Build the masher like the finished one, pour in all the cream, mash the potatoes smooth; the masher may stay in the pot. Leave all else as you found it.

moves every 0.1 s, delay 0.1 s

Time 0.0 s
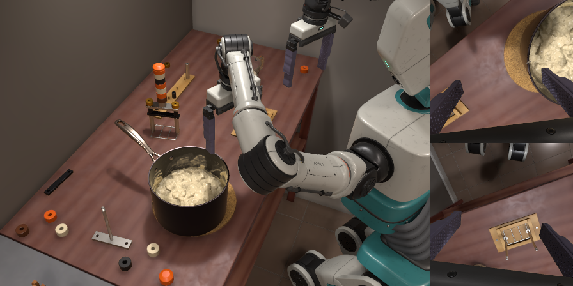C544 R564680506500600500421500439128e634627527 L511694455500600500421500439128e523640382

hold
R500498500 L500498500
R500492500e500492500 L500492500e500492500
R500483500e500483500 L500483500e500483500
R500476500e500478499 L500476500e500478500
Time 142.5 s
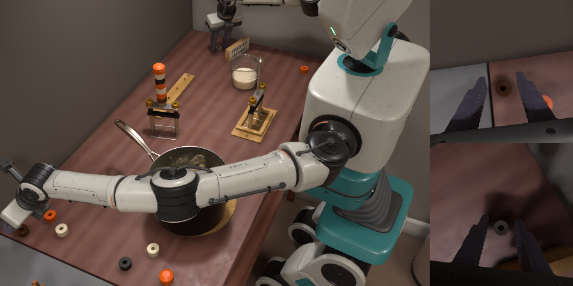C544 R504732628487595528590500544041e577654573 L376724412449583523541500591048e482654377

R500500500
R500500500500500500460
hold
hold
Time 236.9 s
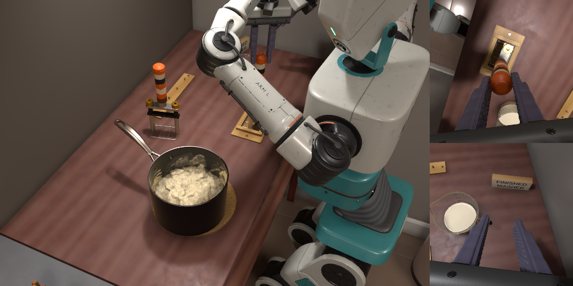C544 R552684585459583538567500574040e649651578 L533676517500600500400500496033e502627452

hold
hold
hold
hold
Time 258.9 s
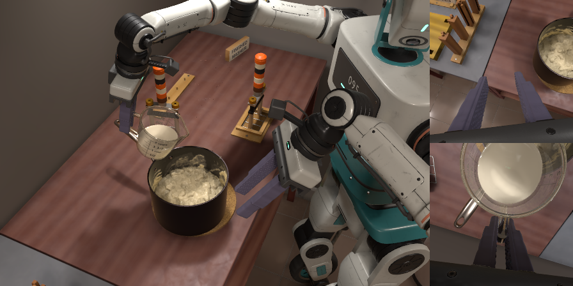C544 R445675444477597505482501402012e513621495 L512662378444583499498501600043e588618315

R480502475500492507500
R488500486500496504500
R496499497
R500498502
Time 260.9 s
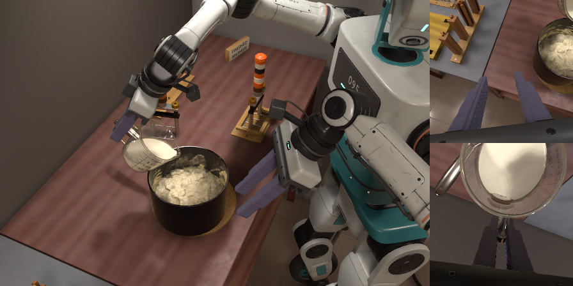C544 R443671434444582505492501400012e514616497 L512662378444583499498500600043e588618315

R505494500501499507500
R506494499501500507500e504491504
R506494499501500507500
R506494499501500507500
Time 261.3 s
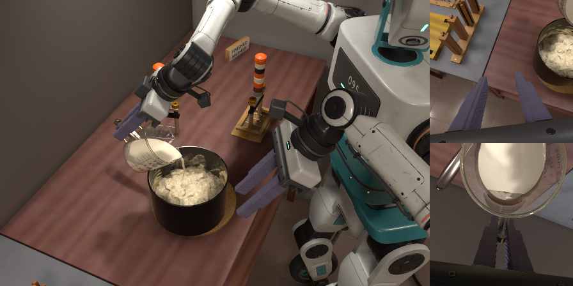C544 R445668434433574505492500400012e515613500 L512662378444583499498500600043e588618315

R506495500500500506500
R507495499500499507500
R507495500501499507500
R507496500501500507500
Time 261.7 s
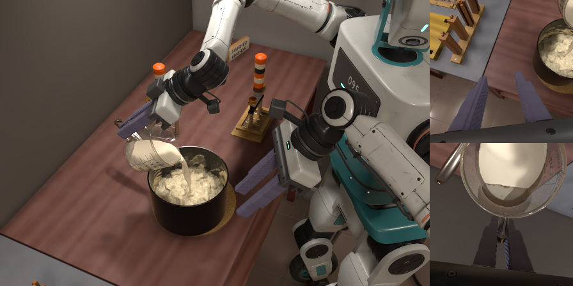C544 R447667433425566505493500400012e516611502 L512662378444583499498500600043e588618315

R507495499500500507500
R508495499501500507500
R508495499501500507500
R508496499500499507500
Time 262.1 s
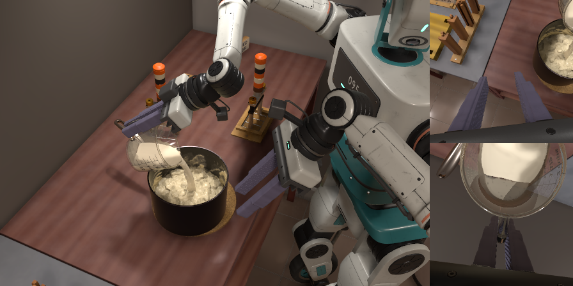C544 R450665433418556506493501400012e517610501 L512662378444583499498500600043e588618315

R509496499501499508500
R509496500501500508500
R510495499500500507500
R510495499500500507500
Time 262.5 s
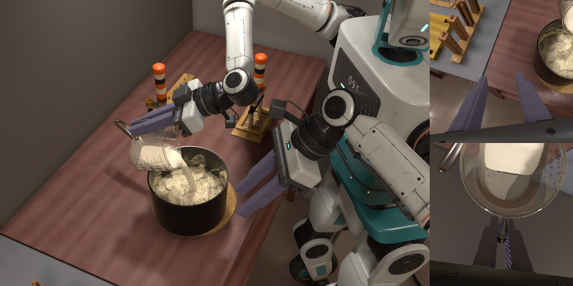C544 R454664433411546505494500400012e517608500 L512662378444583499498500600043e588618315

R510495499501500508500
R510495499501500508500
R511495499500500508500
R511494500500500508500
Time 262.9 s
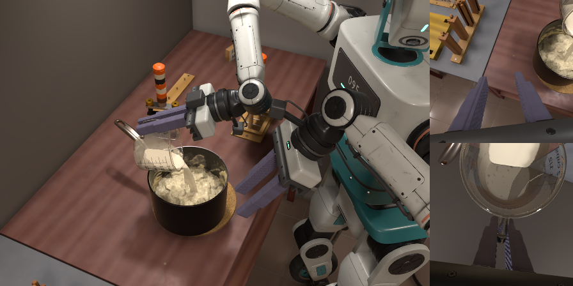C544 R458662432406535505494500400012e518608497 L512662378444583499498500600043e588618315

R512494499501500508500
R513493499501500509500
R514493499500499511500
R516493499500499512500e507495480
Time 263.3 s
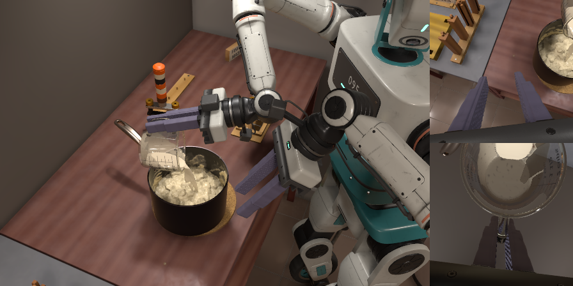C544 R463660432402521505495500400012e519607493 L512662378444583499498500600043e588618315

R517494499501500511500e511491475
R517494499501501511500e513491472
R515495500501501510500e512494474
R513495500500500510500e510497478
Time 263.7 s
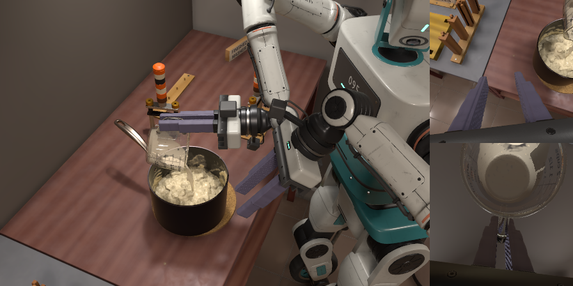C544 R470657431400504505495500400012e523604483 L512662378444583499498500600043e588618315

R509497500500500506500e506499486
Re503500494
hold
R500499500500500501500
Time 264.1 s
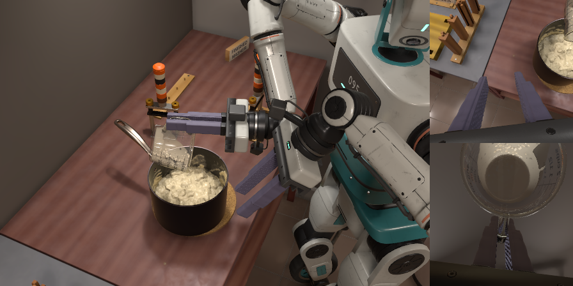C544 R473657431400497505495500400012e526604477 L512662378444583499498500600043e588618315

hold
R500499500
hold
hold
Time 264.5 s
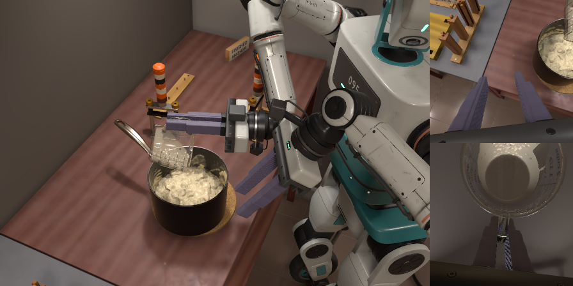C544 R473657431400497505495500400012e526604476 L512662378444583499498500600043e588618315

hold
hold
hold
hold
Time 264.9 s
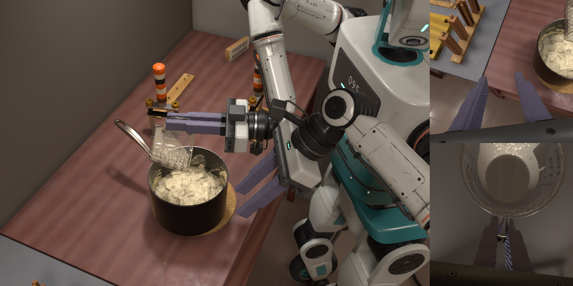C544 R473657431400497505495500400012e526604476 L512662378444583499498500600043e588618315

R494500501500500497500
R488502501500500492500
R480505501499500487500
R474508501499500482500
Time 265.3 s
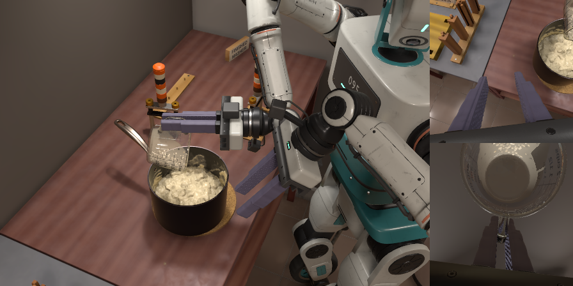C544 R470658431400506505495501400012e525602480 L512662378444583499498500600043e588618315

R468511502499501477500
R466512503499501474500
R467512503498501473500
R470510503498500472500
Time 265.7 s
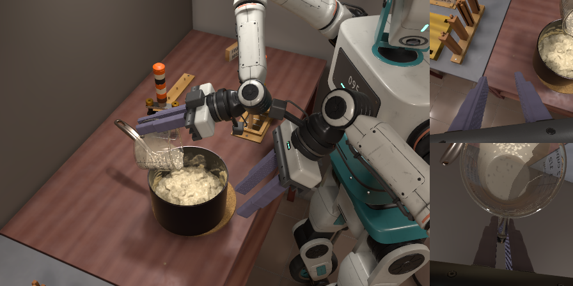C544 R455663433409541507493501400012e522601493 L512662378444583499498500600043e588618315

R475509503498500471500
R478508503497501472500
R481509502498501473500
R483510502498501475500
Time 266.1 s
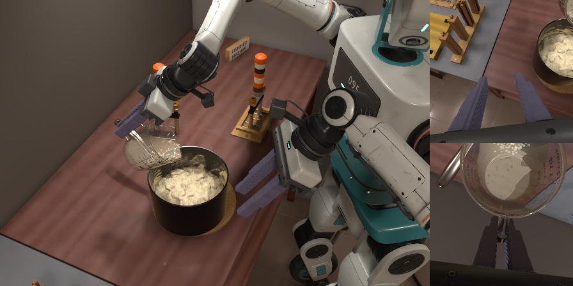C544 R445668434436577506492500400012e519606499 L512662378444583499498500600043e588618315

R487510501498500480500
R490508502498500485500
R491506502499500488500
R496505504499501488500
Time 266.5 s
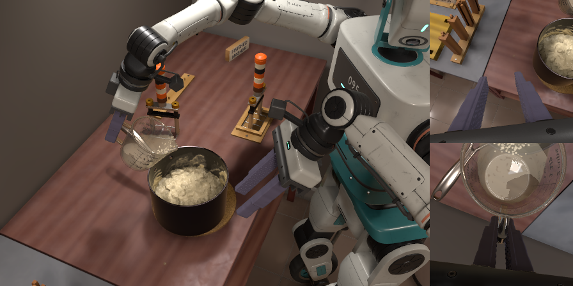C544 R439672435461592503492500400012e515616490 L512662378444583499498501600043e588618315

R509500515499505489500
R520493528499509490500
R529489540498512490500
R534489545497515488500
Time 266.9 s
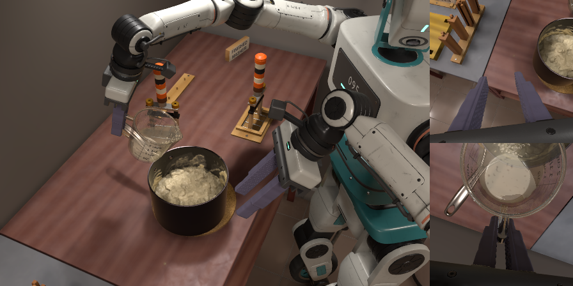C544 R444672443476597504483500401012e515618488 L512662378444583499498500600043e588618315

R535491547497516488500
R535493546497517488500
R535494546496518489500
R534496546495519490500
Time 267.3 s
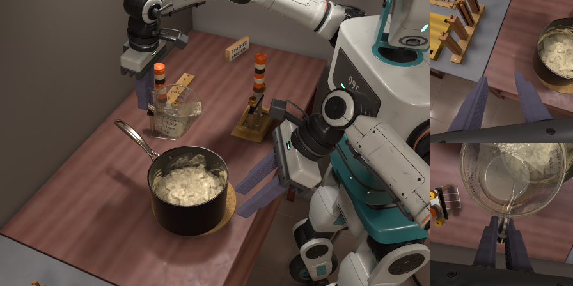C544 R459669462493600503460500408012e515614511 L512662378444583499498500600043e588618315

R533498547495520490500
R533499547495521491500e518503552
R532501546495521492500e523505552
R532503546494522493500e526509551
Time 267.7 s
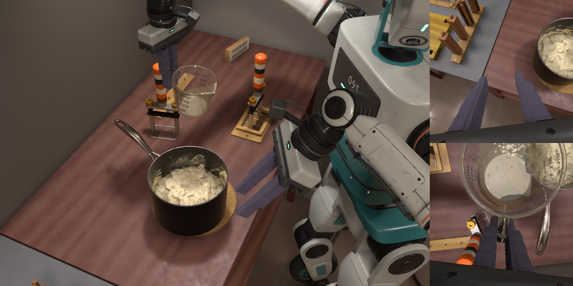C544 R473669482504600496435499424012e522614535 L512662378444583499498500600043e588618315

R530506546494523494500e531513550
R526508541496522496500
R516505524498513497500
R506500507499504498500
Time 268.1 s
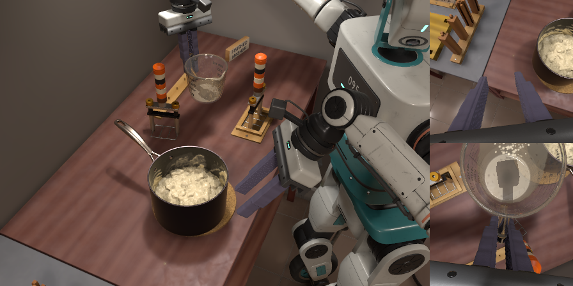C544 R485672501507599487414499449012e535619556 L512662378444583499498500600043e588618315

hold
hold
R511506520498511499500
R522513539497521499500
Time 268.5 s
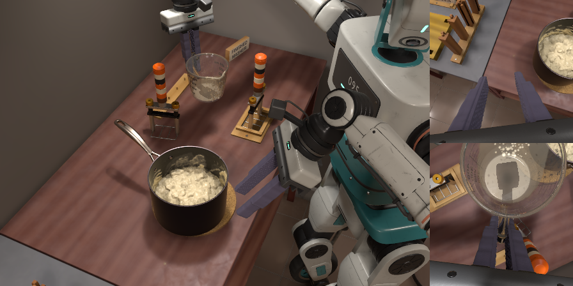C544 R486672502508599487413500451012e536620558 L512662378444583499498500600043e588618315

R527517546497524499500
R527519545499524499500
R526521543500524499500
R526522542500523499500
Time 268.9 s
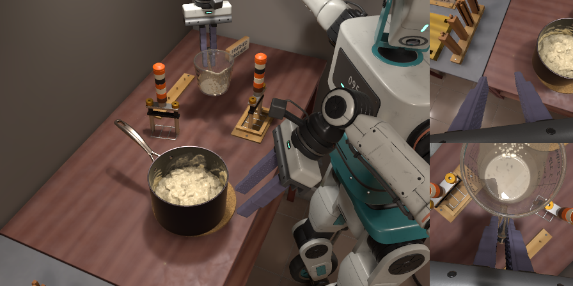C544 R497681522502599483401499486012e553631573 L512662378444583499498500600043e588618315

R527523542499522499500
R527523541499522499500
R527524540499521500500
R527524540499520500500e548533502
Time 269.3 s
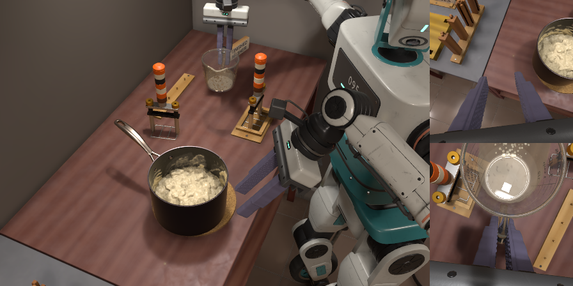C544 R508692540496599483402500520012e574646580 L512662378444583499498500600043e588618315

R528525540499519499500e545532497
R528525539499519499500e547520495
R529524539500518500500
R530524539500517500500e547505491
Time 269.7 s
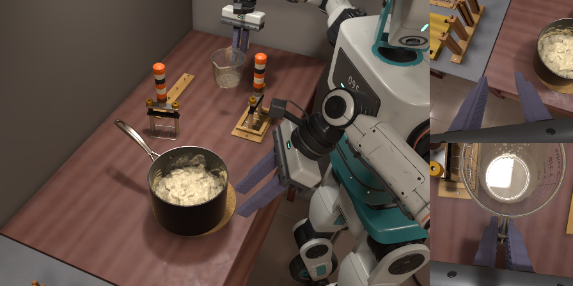C544 R521703557492598484412501548012e594658580 L512662378444583499498500600043e588618315

R529524538500516500500e542504489
R528525538500515500500e538507487
R526525533500513501500e531510486
R523524528500511501500e525509487
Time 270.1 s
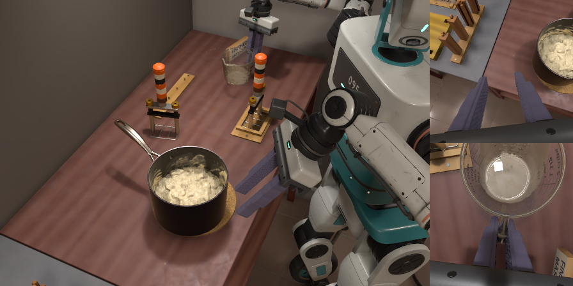C544 R532713572489599487424500565012e613661575 L512662378444583499498500600043e588618315

R517521521500508501500e518507490
R512519515499506500500e512505493
R508516509499504500500e507504495
R504512505e505504496
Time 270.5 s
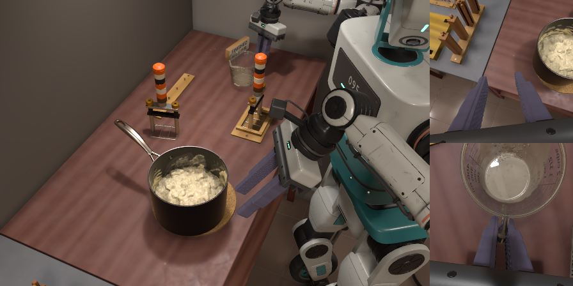C544 R540724582488599489434500575012e621664571 L512662378444583499498500600043e588618315

R502507501
R500505500500500501540
hold
hold
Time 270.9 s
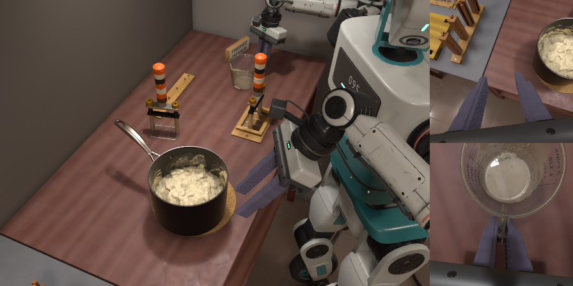C544 R541728583487599489435500576012e622664570 L512662378444583499498500600043e588618315

hold
hold
hold
hold
